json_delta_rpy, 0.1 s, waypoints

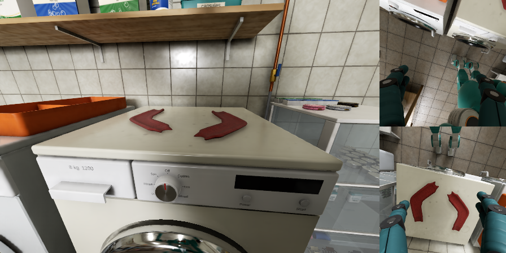R 437 -50 277, 0 0 -100, 0 100 0, 126, tips 0 -75 146, 12 74 147, -12 74 147. L 290 331 282, 0 0 -100, 0 -100 0, 126, tips 0 75 145, 12 -74 147, -12 -74 147. Base. Head -10 18. Camera 190 -16 120, 94 -16 -31, -17 -99 0

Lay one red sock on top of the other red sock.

{"base": {"forward": 1.1, "left": 0.0, "turn_left": -0.2}, "head": {"pan": 0.3, "tilt": -0.6}}
